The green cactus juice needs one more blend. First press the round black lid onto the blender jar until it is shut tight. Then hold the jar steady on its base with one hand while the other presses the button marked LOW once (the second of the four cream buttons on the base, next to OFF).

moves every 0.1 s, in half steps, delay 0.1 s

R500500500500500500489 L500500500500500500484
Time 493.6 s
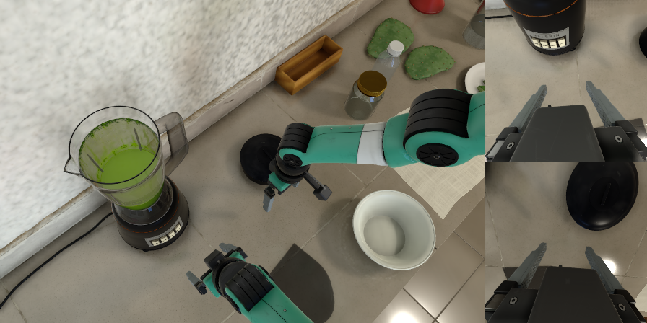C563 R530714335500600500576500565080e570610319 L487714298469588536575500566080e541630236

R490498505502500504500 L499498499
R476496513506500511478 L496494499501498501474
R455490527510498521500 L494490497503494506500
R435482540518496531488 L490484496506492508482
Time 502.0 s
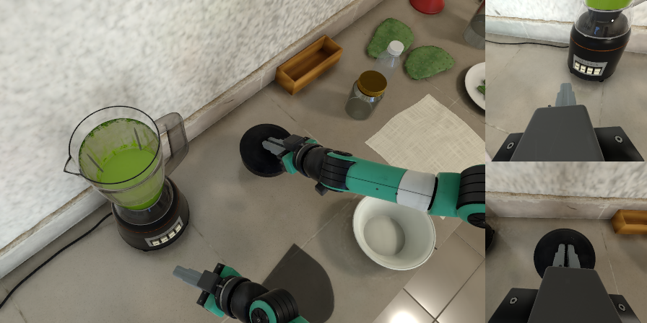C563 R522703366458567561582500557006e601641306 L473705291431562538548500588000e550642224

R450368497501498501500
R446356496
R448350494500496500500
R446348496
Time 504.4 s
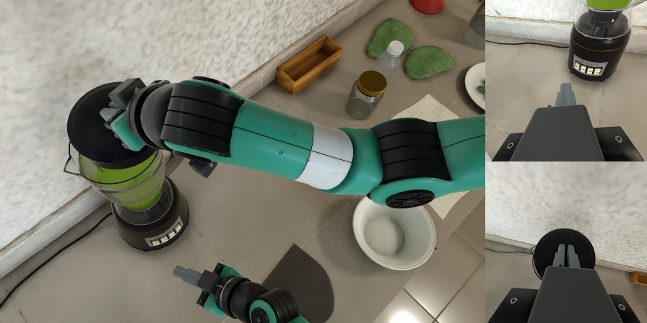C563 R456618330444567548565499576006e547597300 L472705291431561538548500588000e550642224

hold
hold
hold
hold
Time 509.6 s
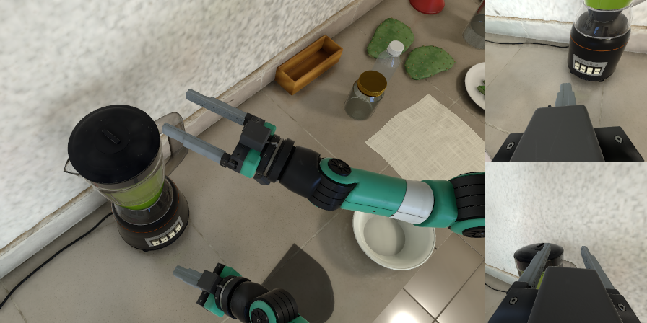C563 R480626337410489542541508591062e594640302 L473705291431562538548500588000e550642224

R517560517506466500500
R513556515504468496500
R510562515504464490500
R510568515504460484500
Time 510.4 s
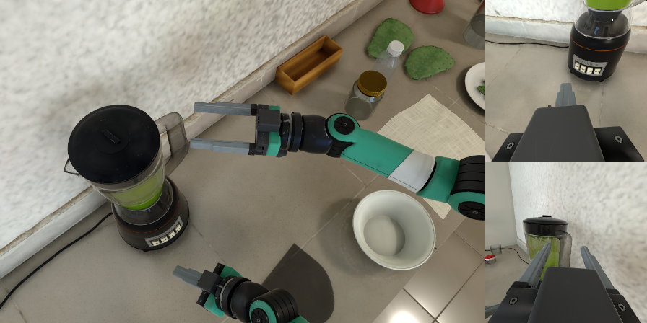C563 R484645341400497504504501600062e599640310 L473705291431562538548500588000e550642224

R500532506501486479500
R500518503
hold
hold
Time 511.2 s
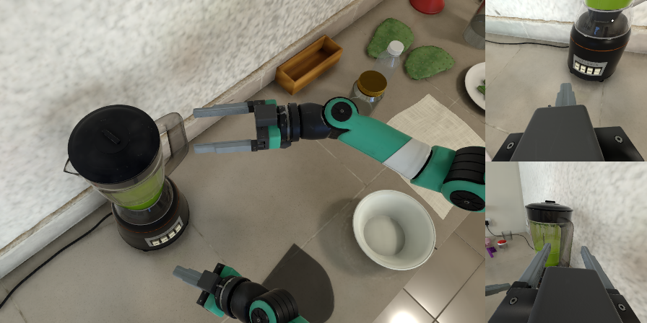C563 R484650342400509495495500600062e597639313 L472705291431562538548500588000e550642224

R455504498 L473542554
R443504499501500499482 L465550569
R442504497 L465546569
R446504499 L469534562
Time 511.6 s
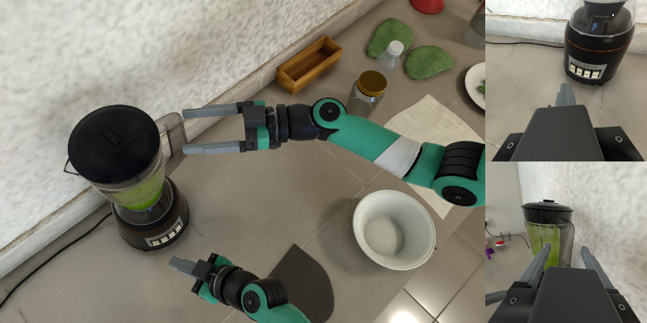C563 R478650342400508495495500600061e593638315 L469711298430561538547500588000e545643231

R463504498 L480518542
hold
hold
R497502500500500500460 L500502503
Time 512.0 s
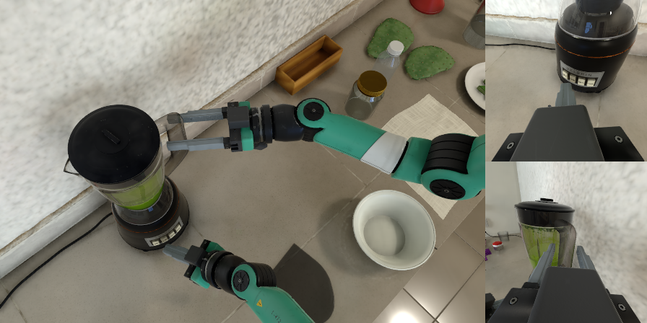C563 R472651342401509495495500600044e587635317 L465714305431561538548500588000e538643240

R499500501500500500460
R500500500500500500471
hold
hold
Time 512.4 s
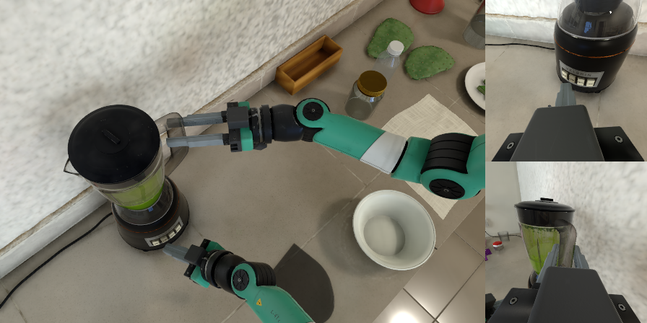C563 R472651341401509495495500600028e587635317 L465714305431562538548500588000e538643240

hold
hold
hold
L499502504
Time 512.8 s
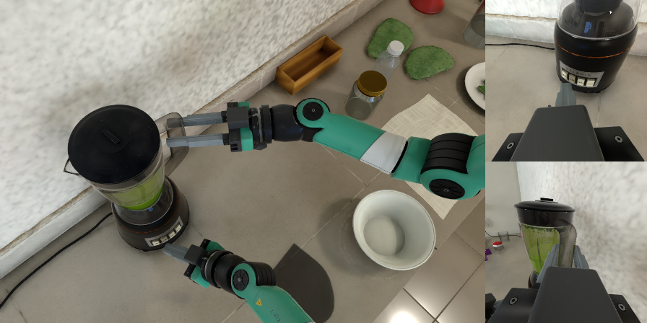C563 R472651341401509495495500600028e587635317 L465714305431562538548500588000e538643240

L496502507
L495502511
L493502513
L493502513
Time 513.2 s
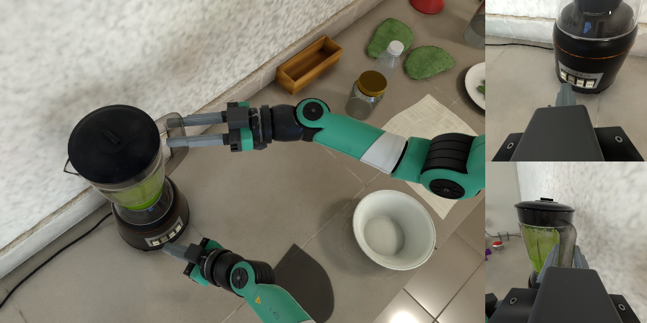C563 R472651341401509495495500600028e587635317 L465714306431562538548500588000e538643241

L495502511
hold
hold
L504500493
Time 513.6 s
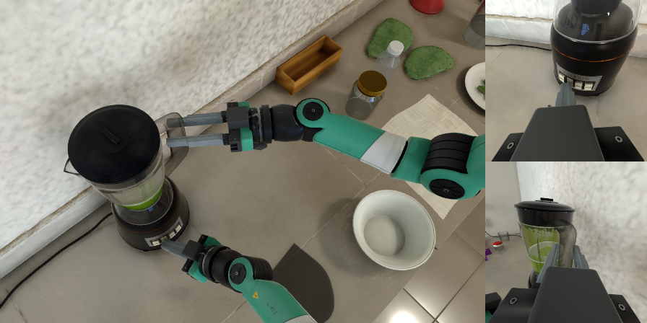C563 R472651341401509495495500600028e587635317 L464715308431562538548500588000e536643243

L508498483
L516496468
L520496461
L518496467
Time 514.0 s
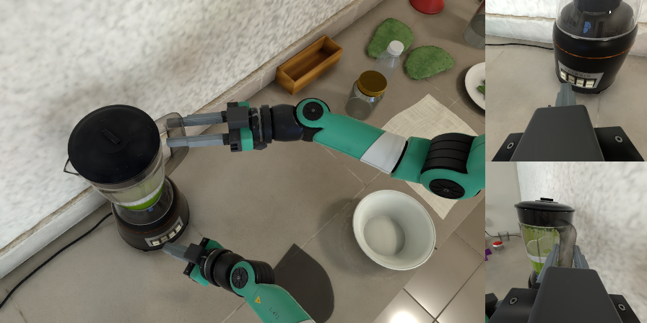C563 R472651341401509495495500600028e587635317 L465714305431562538548500588000e538643241

hold
hold
hold
hold
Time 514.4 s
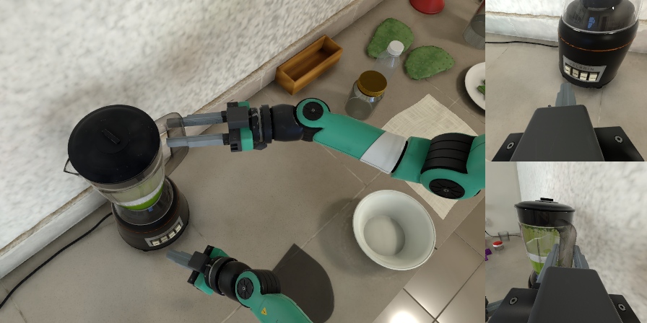C563 R472651341401509495495500600028e587635317 L467714302431562538548500588000e540643237

hold
hold
hold
hold
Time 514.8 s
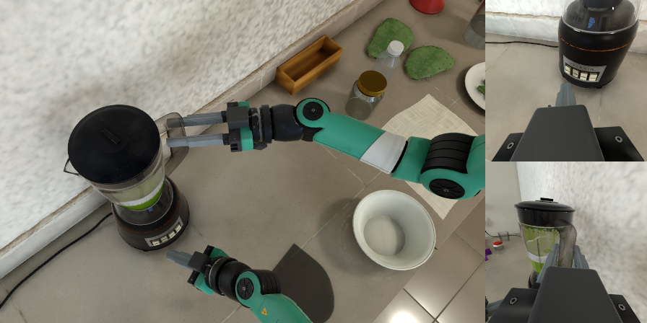C563 R472651341401509495495500600028e587635317 L467714302431562538548500588000e540643237

hold
hold
hold
hold
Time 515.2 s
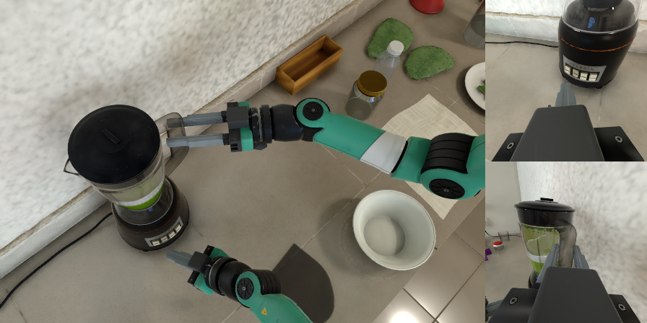C563 R472651341401509495495500600028e587635317 L467714302431562538548500588000e540643237

hold
R499500501500502500526
hold
hold
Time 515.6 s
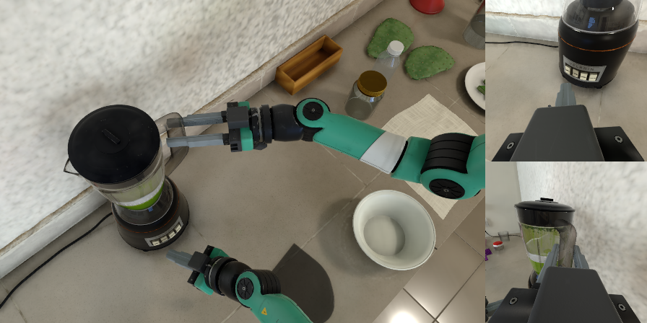C563 R472651341401509495495500600031e587635317 L467714302431562538548500588000e540643237

R500500500500500500500
hold
hold
hold
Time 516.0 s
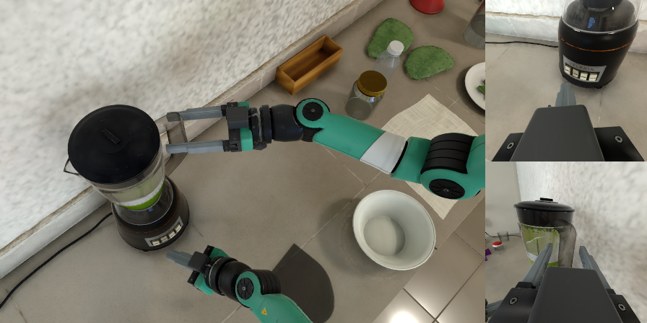C563 R472651342401509495495500600054e587635317 L467714302431562538548500588000e540643237

R516498501 L505490489
R538496500 L515478473500500500540
R572494497 L527460448
R602494489500500500526 L539446427500500500540
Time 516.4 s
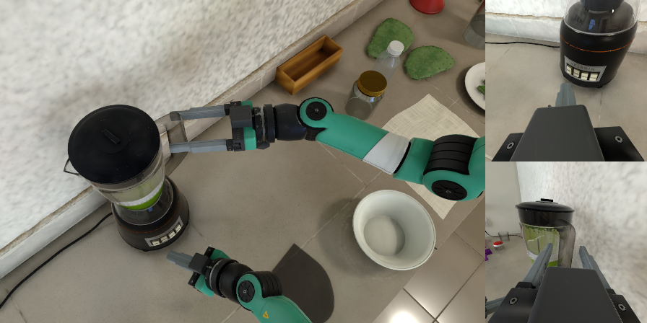C563 R474651342401509495495500600054e588636316 L468712300431562538548500588000e541643235

R607492483 L540442423500500500540
R597492479 L539446430499500501540
R567494481 L526460450499500501540
L515476473499500501529
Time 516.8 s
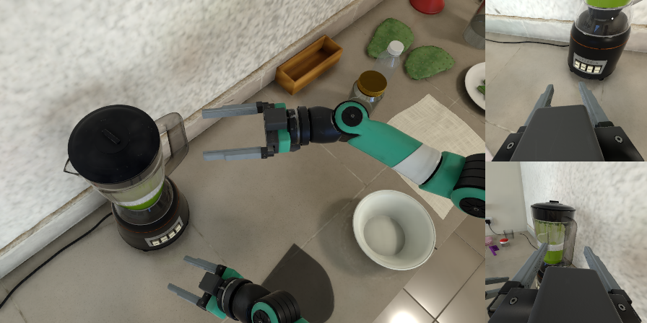C563 R489650340401509496496500600080e601641311 L474704289431562538548500588058e550642224

R517498494
L501496496
hold
hold
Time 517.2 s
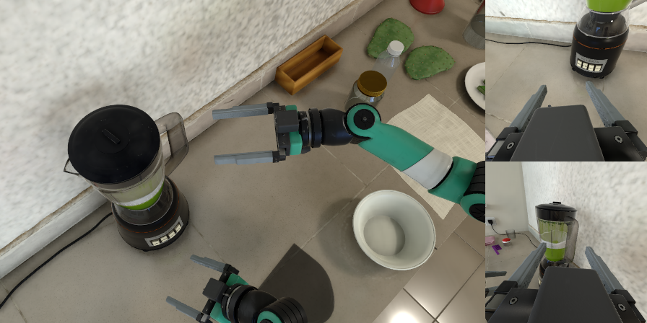C563 R492649339401509495495500600080e605642308 L475702287431562537548500588080e553641220

hold
hold
hold
hold
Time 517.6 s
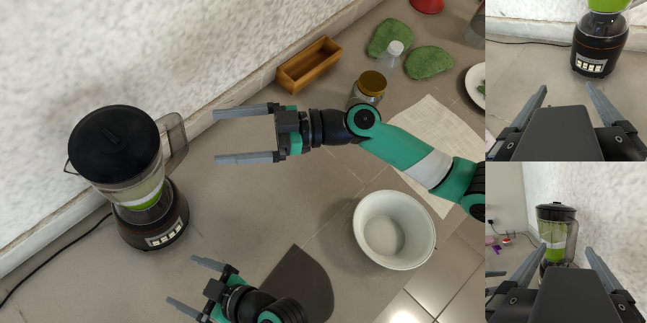C563 R493649339401509495495500600080e605642308 L475702287431562537548500588080e553641220

hold
hold
hold
hold
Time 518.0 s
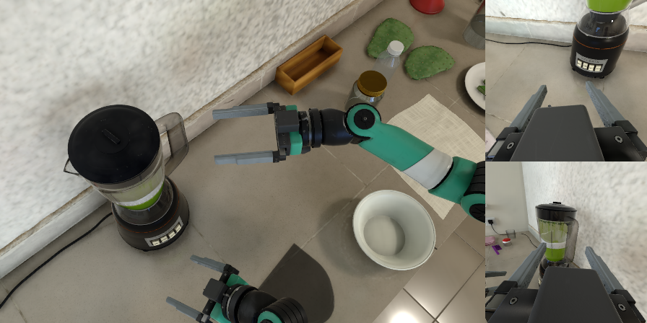C563 R493649339401509495495500600080e605642308 L475702287431562537548500588080e553641220

hold
hold
hold
hold
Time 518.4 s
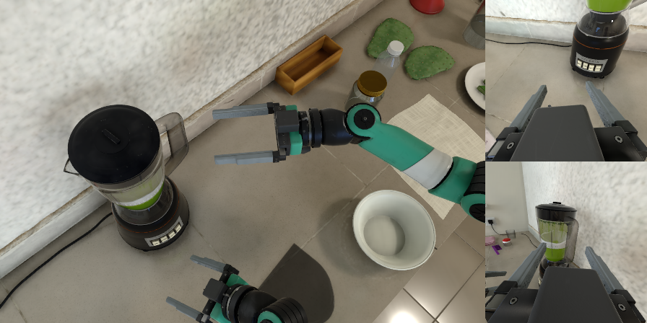C563 R492649339401509495495500600080e605642308 L475702287431562537548500588080e553641220

hold
hold
hold
hold
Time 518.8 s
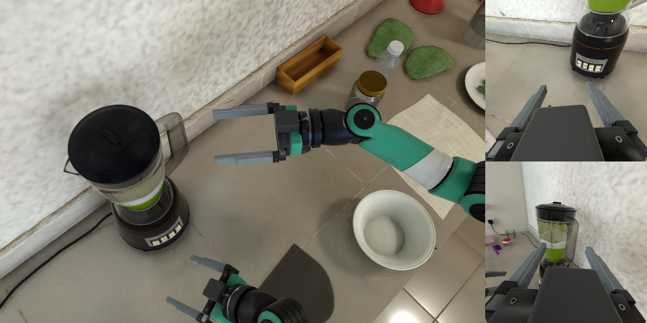C563 R492649339401509495495500600080e605642308 L475702287431562537548500588080e553641220

hold
hold
hold
hold
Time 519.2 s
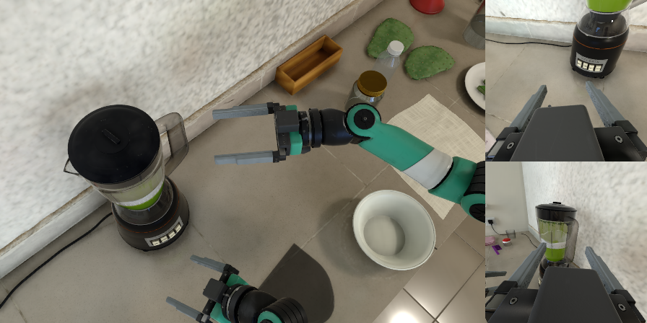C563 R492649339401509495495500600080e605642308 L475702287431562537548500588080e553641220

hold
hold
hold
hold
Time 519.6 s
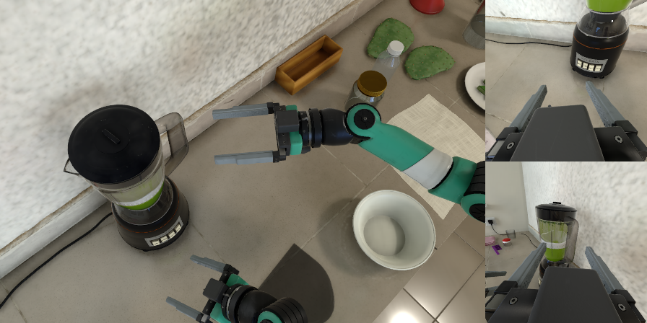C563 R492649339401509495495500600080e605642308 L475702287431562537548500588080e553641220

hold
hold
hold
hold
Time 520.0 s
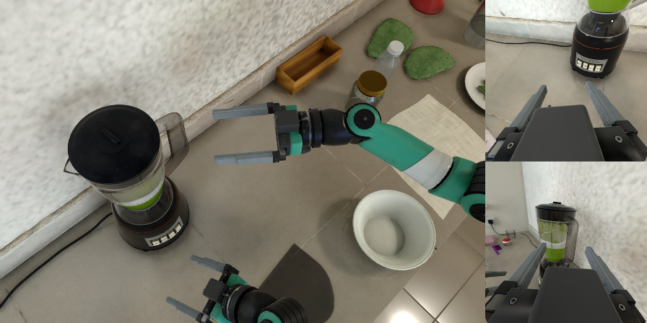C563 R492649339401509495495500600080e605642308 L475702287431562537548500588080e553641220

hold
hold
hold
hold
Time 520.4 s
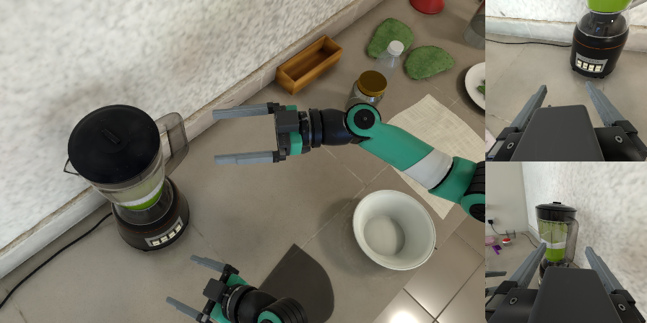C563 R492649339401509495495500600080e605642308 L475702287431562537548500588080e553641220

hold
hold
hold
hold
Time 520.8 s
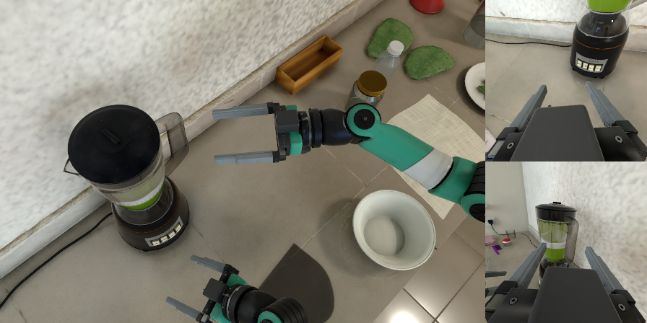C563 R492649339401509495495500600080e605642308 L475702287431562537548500588080e553641220

hold
hold
hold
hold
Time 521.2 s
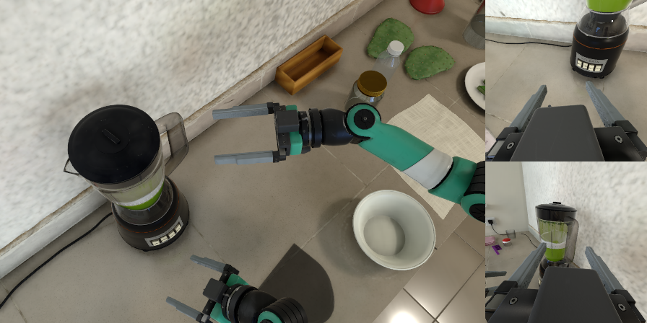C563 R492649339401509495495500600080e605642308 L475702287431562537548500588080e553641220

hold
hold
hold
hold
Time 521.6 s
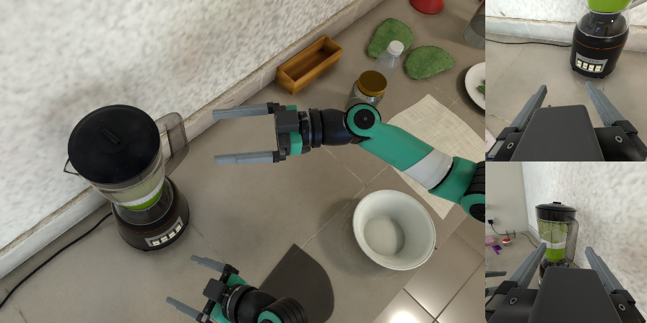C563 R492649339401509495495500600080e605642308 L475702287431562537548500588080e553641220

hold
hold
hold
hold
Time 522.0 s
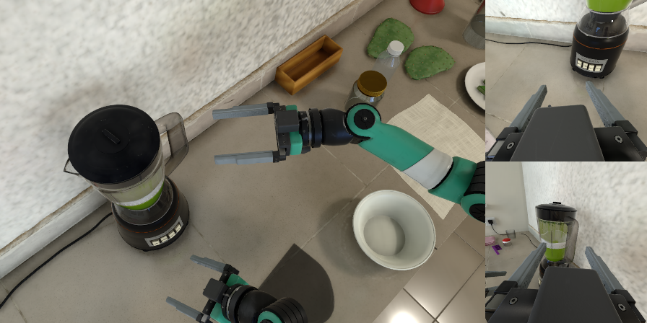C563 R492649339401509495495500600080e605642308 L475702287431562537548500588080e553641220

hold
hold
hold
hold
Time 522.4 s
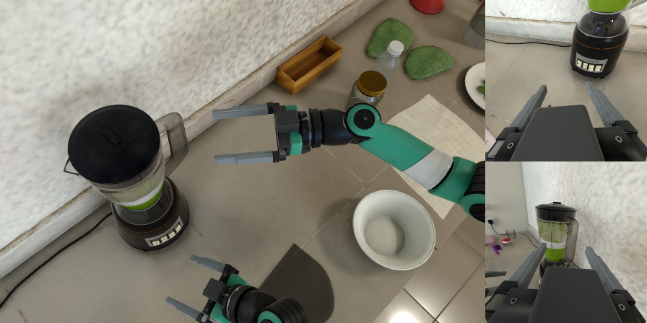C563 R492649339401509495495500600080e605642308 L475702287431562537548500588080e553641220

hold
hold
hold
hold
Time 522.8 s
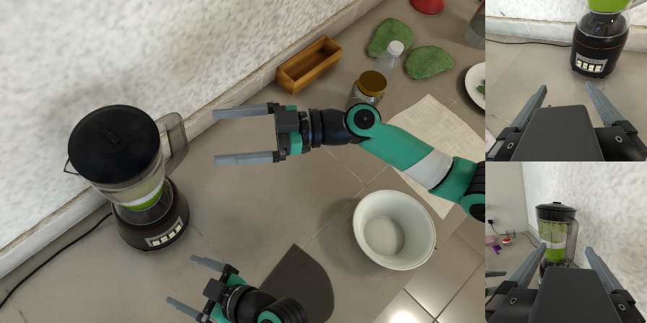C563 R492649339401509495495500600080e605642308 L475702287431562537548500588080e553641220

hold
hold
hold
hold
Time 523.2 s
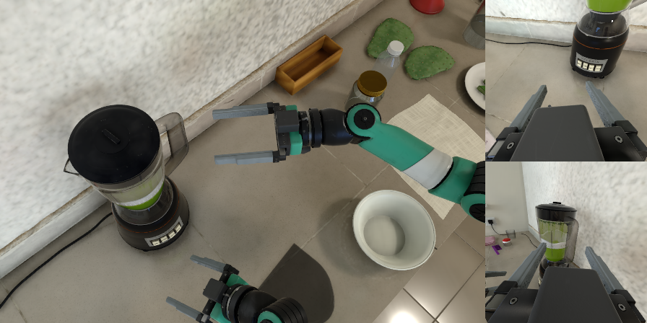C563 R492649339401509495495500600080e605642308 L475702287431562537548500588080e553641220

hold
hold
hold
hold
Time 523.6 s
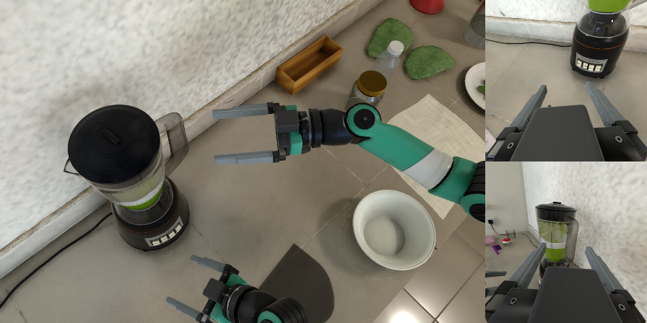C563 R492649339401509495495500600080e605642308 L475702287431562537548500588080e553641220

done
